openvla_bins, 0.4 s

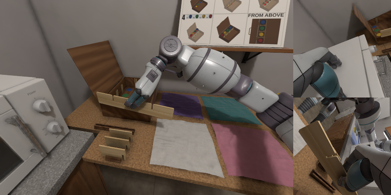R -57 22 485, -57 59 58, -30 50 -81, 0, tips 21 49 153, 29 69 154, 6 69 154. L -487 19 191, 0 85 52, 20 51 -84, 119, tips 21 14 152, 30 -130 154, 6 -130 154. Base. Head -12 31. Camera 1329, 0 -85 -52

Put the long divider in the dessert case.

132 113 127 128 145 138 0 128 128 128 128 128 128 128 128 128 128 128 128 128 128 128 255 128 128 128 128 128 128 128 128 128 128 128 128 128 128
